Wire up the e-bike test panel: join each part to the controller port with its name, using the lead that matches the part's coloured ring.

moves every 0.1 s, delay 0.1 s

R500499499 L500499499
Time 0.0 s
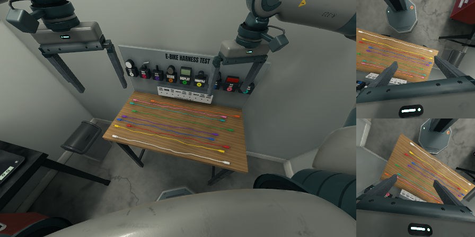C554 R548578341500600500401500483128e629523322 L437566332500600500401500483128e364518294

B499503495
B496512484
B491523467
R497498496 L497499496 B487534452
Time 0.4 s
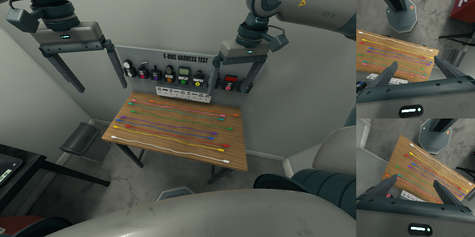C554 R547578341500600500401500483128e628523323 L437566331500600500401500483128e363518292

B485543440
B484550432
B483552428
B483550429
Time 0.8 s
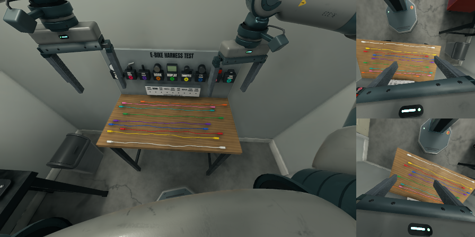C554 R547578341500600500401500483128e629523323 L437565332500600500401500483128e363518294

B485546435
B487539444
B490530456
B493519472
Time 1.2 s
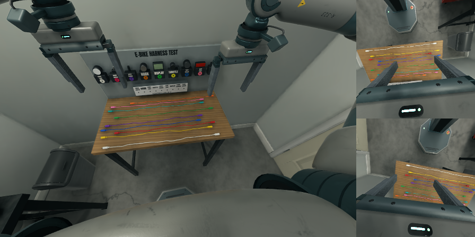C554 R548578341500600500401500483128e630523326 L437566332500600500401500483128e365518293

hold
hold
hold
hold
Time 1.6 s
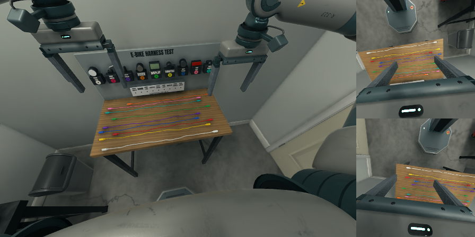C554 R548578341500600500401500483128e629523322 L437566332500600500401500483128e364518294

hold
hold
hold
hold
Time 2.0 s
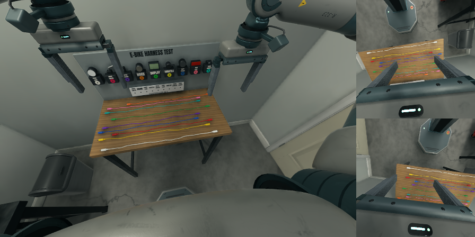C554 R548578341500600500401500483128e630523322 L437566331500600500401500483128e364518294

hold
hold
hold
hold
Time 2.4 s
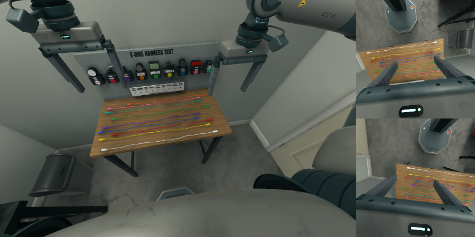C554 R548578341500600500401500483128e629523322 L437566331500600500401500483128e364518294

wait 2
R500503499e499505501 L500503499e501505501
R500510499e499511501 L500510499e501512501
R500518499e499519502 L500518499e501520501
R500525499e499525502 L500525499e500526502
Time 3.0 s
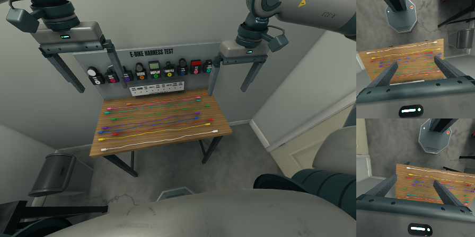C554 R548578341500600500401500483128e629523322 L437566332500600500401500483128e364519294

R499530499e499529502 L500530499e499529502
R499531499e499530502 L499531498e499530501
R500529498e499529502 L499529498e500530501
R500525498e499527501 L500525498e500528501
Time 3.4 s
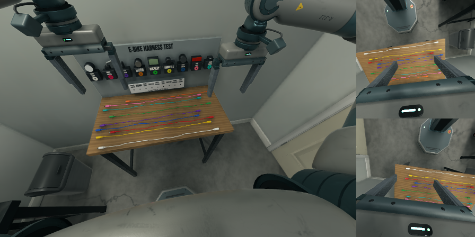C554 R547580341500600500401500483128e629525322 L437567331500600500401500483128e363520294

R500524498e499527501 L500524499e501527501
R500526499e499528501 L500526499e501528501
R500527499e499529501 L500527499e501529501
R500527499e499529502 L500528499e501530501
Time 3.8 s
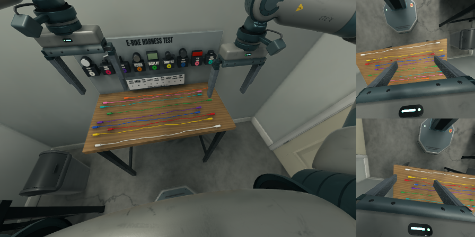C554 R548580341500600500401500483128e630525322 L437567332500600500401500483128e363520294

R499527499e499528502 L500527499e501529501
R499525499e499528502 L500526499e501528501
R499526499e499527501 L500525498e501528501
R500524499e499527501 L500524498e501528501
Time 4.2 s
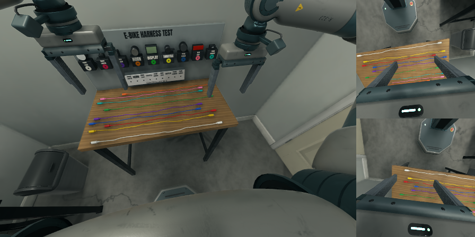C554 R548580341500600500401500483128e630524322 L437567332500600500401500483128e363519294

R500520499e498525501 L500520499e501526501
R500513499e498518501 L500514499e501518501
hold
hold
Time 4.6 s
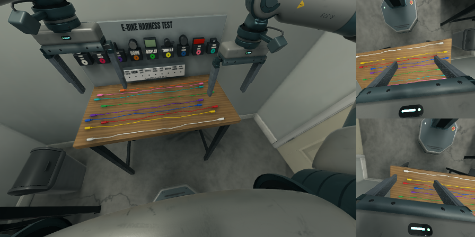C554 R547578341500600500401500483128e629523322 L437566332500600500401500483128e364518294

hold
R496501508503500500460 L497503507503500501460
R491503520506500501460 L494506518506500501460
R483505537510500502460 L490510533510500502460
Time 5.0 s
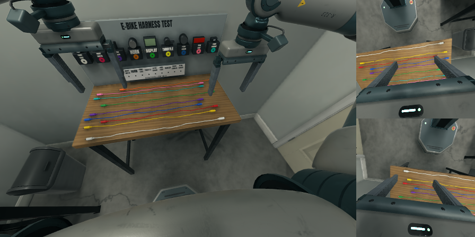C554 R547578343500600501401500483092e628523323 L437566333500600501401500483113e364518294

R478506549513500503460 L486514544513500502460
R474507558516499503461e480503517 L484516551516499503460
R473507562518499503500 L483516555517499503460
R472507563518499503500 L484516556518499503480
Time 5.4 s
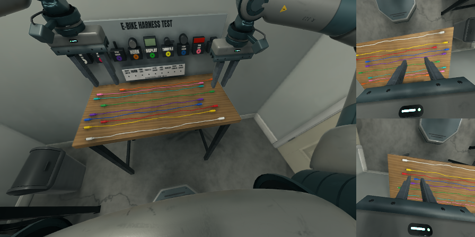C554 R540580359497599515402500483028e623524328 L433571347497599515402500482036e363523295

R472506563518500503500 L484515556518500503500e498515503
R472506563519500504500 L484516556519500504500e498515503
R472505563519499504500 L483515556519500504500e498516503
R472505563519499504500 L484515556519500504500e498520504
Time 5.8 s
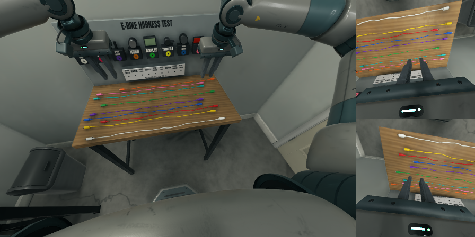C554 R532582377494595532402500482028e617526333 L428575364494595532402500482028e362526296

R472505563519499503500 L484515556518500503500e500519505
R472505564519500503500 L484514556518500503500
R472504563518500503500 L484514555518500503500
R475504557517500503500 L485512551517500503500
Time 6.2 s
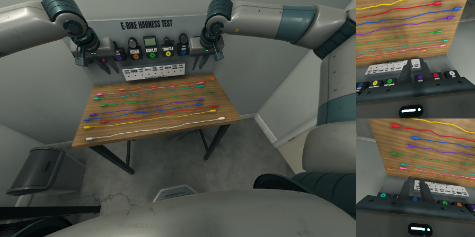C554 R523584398491586550402500481028e610530338 L423581383490586550402500482028e362532297

R478503550515499503500e478513513 L487511545516500503500
R482502541513499503500e483511510 L490508536513500502500
R485501533511499503500 L493506529511500502500
R490500523508500502500 L495504520508500501500
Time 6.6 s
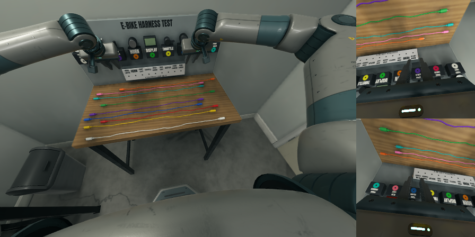C554 R515586417488575565402500481028e602534343 L418585400488575565402500481028e363539299

R493500515506500501500 L497502514
R496499508 L498501507503500501500
hold
hold
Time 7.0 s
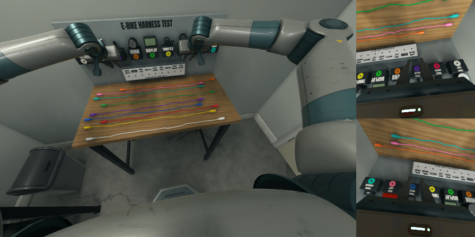C554 R512587423487571569402500481028e600536344 L416587405487571569402500481028e363541299

hold
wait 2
R501499498 L500498498
hold
hold
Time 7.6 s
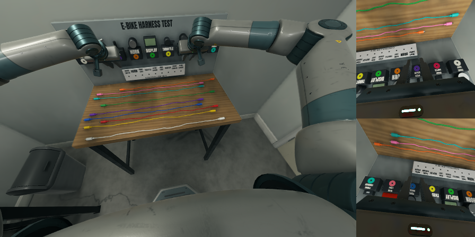C554 R512587423487571570402500481028e600536344 L416587404487571569402499481028e363541299

R501498498
hold
hold
R500499499
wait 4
R503502497500504500500 L497502497500496500500
R507506495500508500500 L493505496500492500500
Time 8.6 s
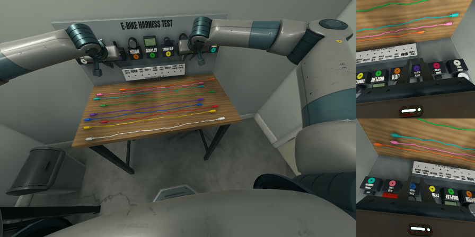C554 R512586423487571570402500481028e600536344 L416586404487571569402500481028e363541299

R512511492500514500500 L487511494500486500500
R517514490500519500500 L482514493501481500500
R519516488500522500500 L479517492501478500500e512507512
R520518488500524500500 L478518491500476500500e513506513
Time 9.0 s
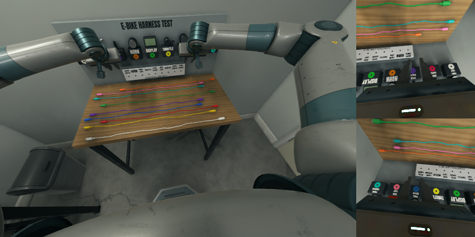C554 R516590421496571571400500494028e599537345 L413590403478571567405500469028e364543301

R520519488500525500500 L477519491500476500500
R521519488500525500500 L477518491500476500500
R521519487500525500500 L478519491500476500500
R521518487500525500500 L477519490500476500500
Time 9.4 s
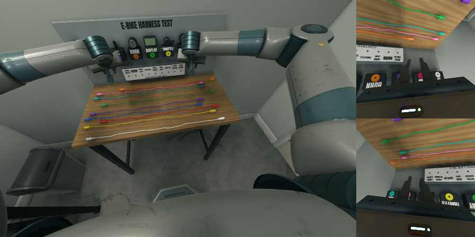C554 R523597417517571568403500525028e592541347 L404597400459571557419500442028e369546305

R521518487500525499500 L477519490500476500500
R521519487500525499500 L477519490500476501500
R521518487500525499500e480510506 L477518491500476501500e517511514
R521519487500524500500e480501505 L478519491500476500500e518511514
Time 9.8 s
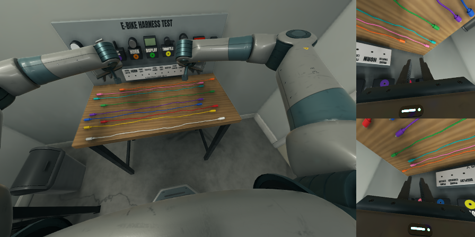C554 R530603413536571561414500551028e586545349 L396603397445571544438500422028e373550309

R521519487500524500500e478492505 L477518491500476500500
R521518487500525500500e478487504 L478519491500476500500
R522518488500525500500e476485504 L477518491500476500500
R522518490500525500500e478488503 L477519491500476500500
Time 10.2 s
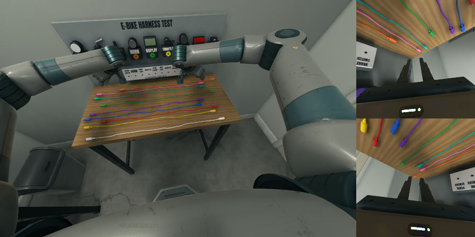C554 R537610409552571548432500573028e580541351 L389610395435571527462500408028e378554312

R523518493500525500500e480496503 L476517492500476500500
R523517495500524500500e481501503 L476518493500476501500
R523517496500523500500e483505503 L477517494500477501500
R523516498500521500500e485508503 L478516495500479501500
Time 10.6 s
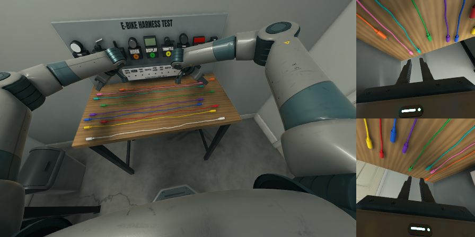C554 R544616407563571532455500589028e574540351 L381616393430571507489500401028e384558316

R523516500500517500500 L477515495501484500500
R523516501500511500500 L477514495501490500500
R520513502 L480512496
R516509501 L485509496
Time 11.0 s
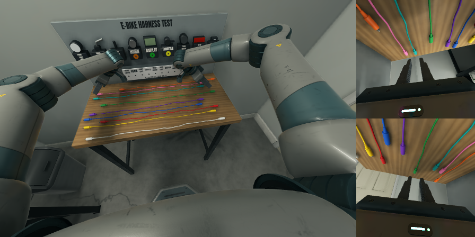C554 R551621407568571520472500596028e573542352 L374621392430571496506500400028e387561317

R510505501 L491505497
R505502500
hold
hold
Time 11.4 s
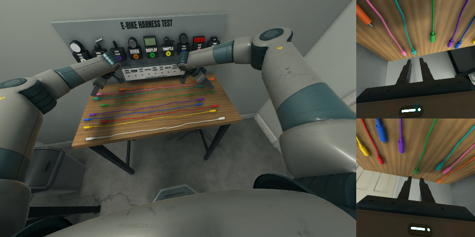C554 R555624408568571519473500596028e575543351 L370624391430571495507500400028e385563316

R506507500 L497507500
R511515500 L494516500
R513524501 L492524500
R511527501 L493527499
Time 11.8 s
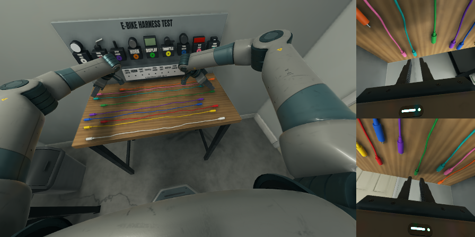C554 R557628408568571519473500596028e576546351 L368628391430571495508500400028e386565316

R507524500 L496523499
R504517499 L498516499
R502509499 L500508499
L500503498
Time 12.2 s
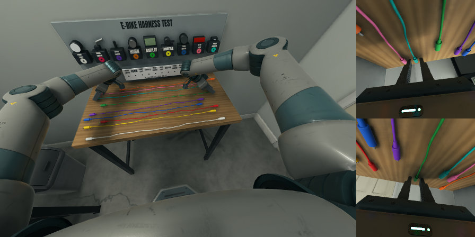C554 R559635409568571519473500596028e576550351 L367635391430571495507500400028e387569316

hold
hold
hold
R500499499500500500472 L501499499500500500472
hold
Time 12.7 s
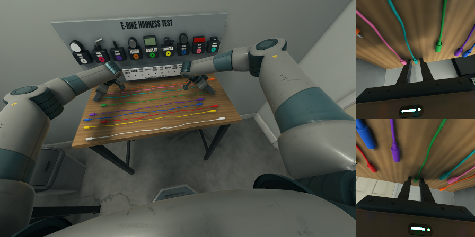C554 R559635409568571519473500596028e576550351 L367635391430571495507500400025e386569316

hold
hold
hold
hold
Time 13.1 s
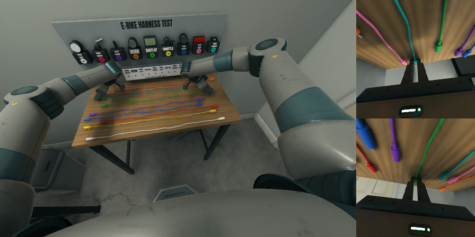C554 R559635409568571519473500596012e576550351 L367635391429571495507500400011e387569316

hold
hold
R500493498 L501488496500502500500
R500488498501498500500 L503476494500505500500e489486497
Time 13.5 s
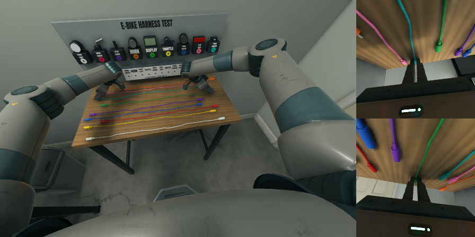C554 R559635409568571519473500596012e576550351 L367635391429571495507500400010e386569315

R500481497501495500500 L509459492500509500500e481476493
R500478496500491500500 L518448491500514500500e478469491
R501476496500489500500 L531445494500517500500
R502476496500488500500 L542448498500519500500
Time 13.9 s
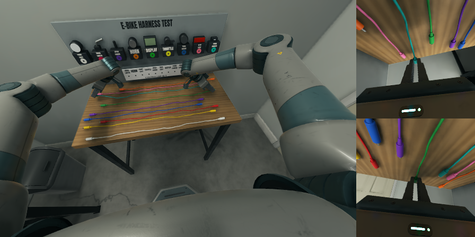C554 R559631408567570523468500595012e579546351 L369625390429571501498500400012e380562313

R501476494500488500500 L554458504499519500500
R501477493500488500500 L562468509499519500500
R501476492500488500500 L568479513499520500500e524489517
R502477491499488500500 L570487515500520500500e528492519
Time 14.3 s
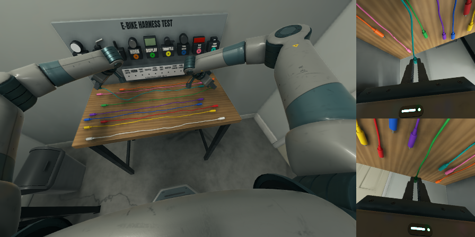C554 R559622407563570533454500589012e587538349 L388609391432571518474500403012e380554314

R501477489499487500500 L571493517500520500500e529496518
R501479488500487500500 L571497517500520500500e532498519
R501478487500488500500 L570498519500520500500
R501478486500488500500 L571499519500521500500
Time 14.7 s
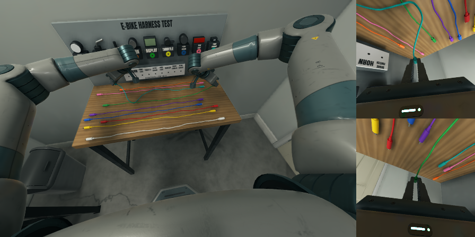C554 R559616404558571541443500582012e592534346 L408607396437571531455499411012e387553318

R501479485500488500500 L571501520500521499500e534502516
R500480484500487500500 L571501520501521499500e536501516
R500482483500488500500 L571501520501521499500e538500516
R500482482500488500500 L571502521501521500500e538503514
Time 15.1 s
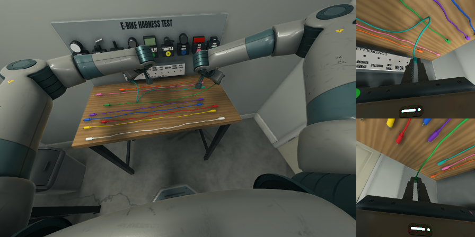C554 R560609399550571550430500571012e602527341 L435608404447571547433500426012e401552325

R501483481500488500500 L571503521500521500500e537503512
R501482481500487500500 L571503522500521499500e540504512
R501485480500487500500 L571505522500521499500e539505510
R501485479500488500500 L570505523501521499500e539506509
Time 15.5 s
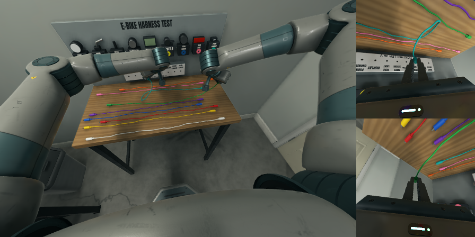C554 R560604394544571556422499562012e607525338 L455609410458571557419499441012e411553328

R500486479500488500500 L568506526501521500500e541505508
R500486479500488499500 L566508528501521500500e540507506
R500486479500488499500 L561509531500520499500e541507505
R500488480500489499500 L554512533500519499500
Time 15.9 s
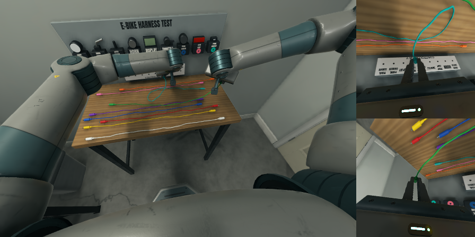C554 R560598386534570562413500549012e616521331 L481611420474571566407499464012e428554332

R500489480 L540514533501515499500
R500491481499496500500 L527515531501511500500
R500492485 L513512524501507500500
R500494489 L504508517
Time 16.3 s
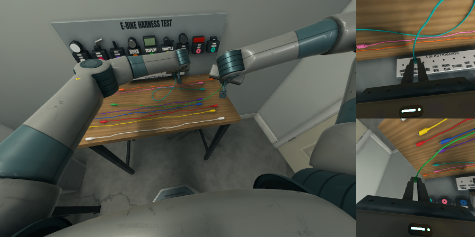C554 R560595380529571565409500541012e620520328 L495616431486571569402499480012e439558332

R499496493500500500500 L499504509
R499497496
hold
hold
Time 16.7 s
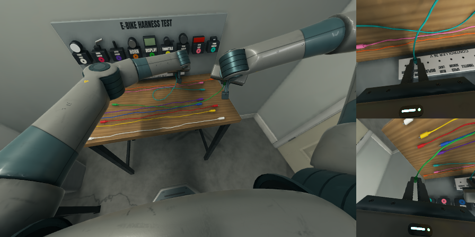C554 R560595378529571564409500541012e621519327 L495618435487571569402499482012e440559332

hold
hold
hold
R498499499 L497498498
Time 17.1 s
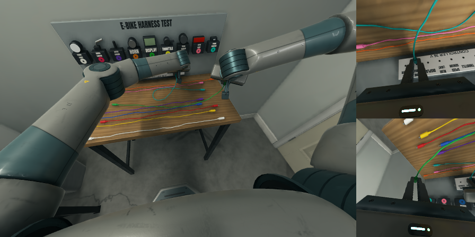C554 R561594378529571564409500541012e621519327 L495618435487571569402499482012e440559332

hold
hold
hold
R499498498
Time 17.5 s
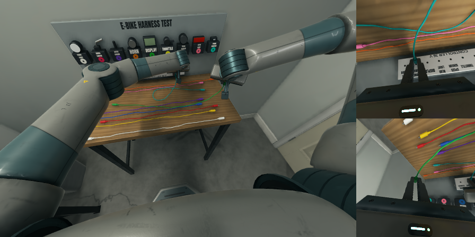C554 R560595378529571564409500541012e621519328 L495618435487571569402499482012e440559332

hold
hold
L499499503
L498499507
R499499499 L497499512
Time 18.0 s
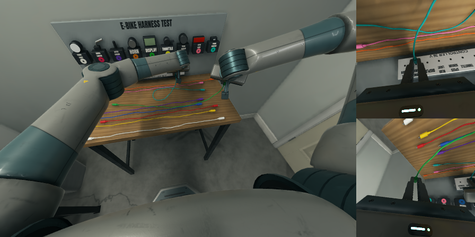C554 R560594378529571564409500541012e621519328 L495618435487571569402499482012e440559332

L496499514
L496498515501500499500
L496498516
L496499514
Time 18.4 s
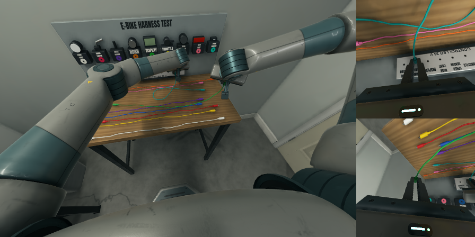C554 R560594379529571565409500541012e621519328 L494618440487572569402500482012e444560332

hold
hold
hold
L498499503
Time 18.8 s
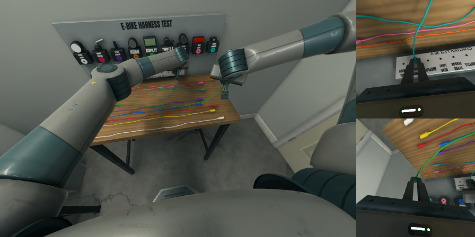C554 R560594379529571565409500541012e620520329 L494618442487572568402500482012e446560333

L499499497
L499499496e494498501
hold
hold
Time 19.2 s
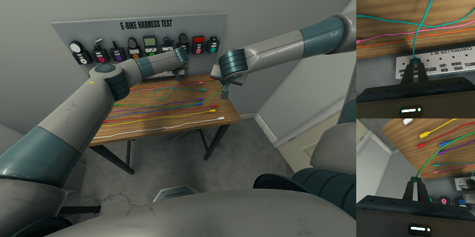C554 R560595379529571564409500541012e621520328 L494618440487571569402500482012e443560332

hold
hold
hold
L499499497500500500516
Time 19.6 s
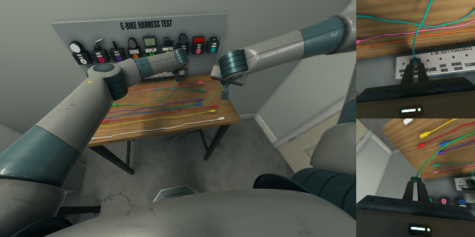C554 R560595378529571564409500541012e620520328 L494619440487570570402500482012e443560332

hold
hold
L499498498
hold
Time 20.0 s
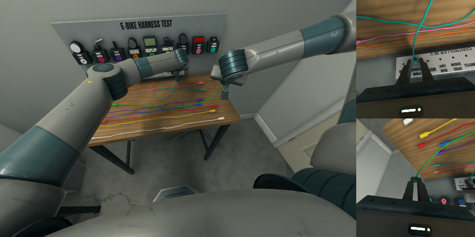C554 R560595378529571564409500541012e621520328 L494619440487571570402500482028e443560332

L500497498
L499493494
L498485488500499500500
R494500502500499500500 L490478479500495500500
R484502507500497500500 L479472467500489500500
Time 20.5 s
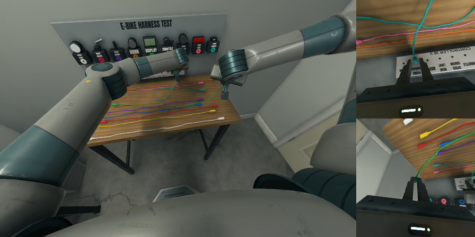C554 R560595378529571564409500541012e620520328 L494617438487570570402500482028e441559332

R470505515501493500500 L465473459500483500500
R456508524501490500500e469502521 L453478455500480500500e465485498
R445511531501488500500e462503525 L443487455499478500500e463489497
R439513534500487500500 L438493457499478500500e463492496
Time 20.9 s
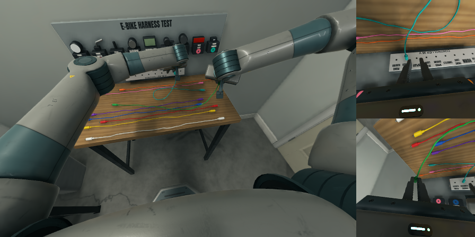C554 R550597384524571567406500534012e611520334 L483608425475570567407500464028e428553332

R437513535500486500500 L434498461499477500500
R436513535500485500500 L432501466500477500500
R437512535500485501500e457511522 L430504472500477500500
R436513536501485501500e458509520 L429507479499477500500
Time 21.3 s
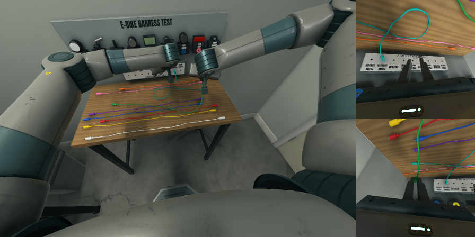C554 R533600395515571569402501521012e601521340 L465606414461571559417501445028e418551330

R436513536501485501500e457512519 L428510486499477500500
R436514536501485500500 L428514492499478501500
R437514536500486500500 L429515498500478501500
R439514538500486501500 L430517501500478501500
